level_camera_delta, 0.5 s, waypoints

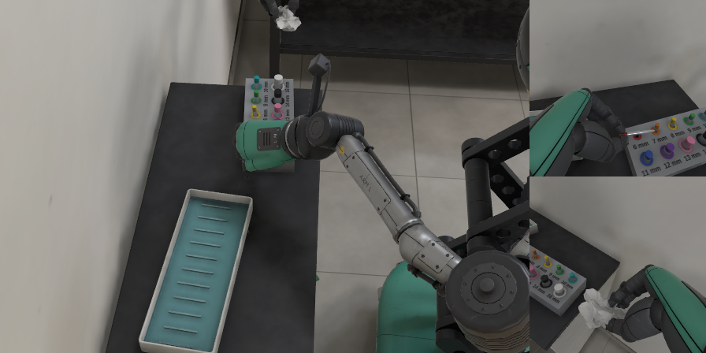R 31 839 1152, 5 93 -36, -99 -1 -15, 10, tips 12 28 126, 24 54 126, 7 51 127, -10 42 56, -21 41 51. L -9 871 842, -2 81 58, 100 1 1, 0, tips 15 -38 124, 16 -54 126, 6 -44 65, -10 -41 58, -21 -41 52. Base. Camera 960, 0 75 66, 100 0 0

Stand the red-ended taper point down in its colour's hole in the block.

R500500500500500500490t503516496i498493497m499492496r500500500l500500500 L506468509433543517501t501493498i501506498m500499498r500498498l500499499 B501500500
